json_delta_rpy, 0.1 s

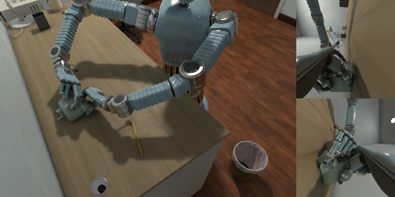R 554 -428 828, 73 -19 -66, 45 85 25, 64, tips 16 44 128, 25 124 128, 6 124 128, -10 64 57, -22 62 51. L 517 -390 777, 41 -64 -65, 74 65 -17, 47, tips 16 -41 127, 16 -138 127, 7 -70 78, -9 -63 68, -20 -60 66. Camera 1003 56 1487, -62 -18 -77, -21 98 -6

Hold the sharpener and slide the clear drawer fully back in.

{"right": {"grip": 0.45}, "left": {"position": {"x": -4.0, "y": 2.5, "z": 0.3}, "rotation": {"roll": -0.1, "pitch": -0.7, "yaw": 0.2}, "middle": {"middle_x": -0.4, "middle_y": 0.6, "middle_z": 1.5}, "ring": {"ring_x": 0.2, "ring_y": -0.3, "ring_z": 1.0}}}
